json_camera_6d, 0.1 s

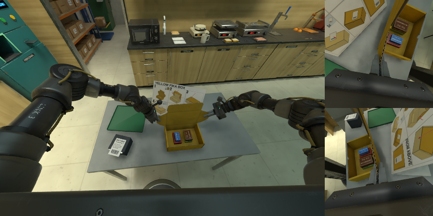R 303 53 768, -76 39 52, 4 -76 64, 2. L -24 80 746, 44 49 76, 24 75 -62, 2. Base. Camera 812, 0 -64 -77
{"right": {"position": [0.303, 0.053, 0.768], "rotation": [-0.647, -0.512, -0.565, 0.041, -0.764, 0.644], "gripper": 0.002}, "left": {"position": [-0.024, 0.080, 0.746], "rotation": [0.866, -0.453, -0.210, 0.240, 0.747, -0.621], "gripper": 0.002}, "base": [0.000, 0.000, 0.000]}

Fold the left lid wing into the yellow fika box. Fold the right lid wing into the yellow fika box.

{"right": {"position": [0.302, 0.059, 0.763], "rotation": [-0.630, -0.606, -0.486, 0.222, -0.740, 0.635], "gripper": 0.000}, "left": {"position": [-0.020, 0.086, 0.740], "rotation": [0.812, -0.574, -0.105, 0.413, 0.693, -0.591], "gripper": 0.000}, "base": [0.000, 0.000, 0.000]}
